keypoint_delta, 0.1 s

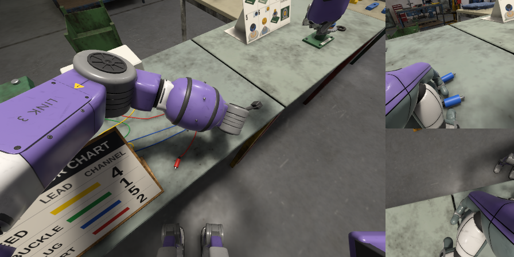R 316 167 447, 31 51 80, 13 81 -57, 16, tips 17 25 106, 17 68 108, 6 43 74, -10 40 66. L 133 491 358, 37 91 21, 50 0 -87, 16, tips 17 -25 106, 17 -69 107, 6 -43 74, -10 -40 66. Base. Head 0 59. Camera 488, 0 86 51, 100 0 0

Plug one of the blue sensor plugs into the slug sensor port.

R500500500500496502501504497t500500500i500500500m500500500r500500500 L500502500498500504503500497t500497500i500502500m500500500r500500500 B500500500
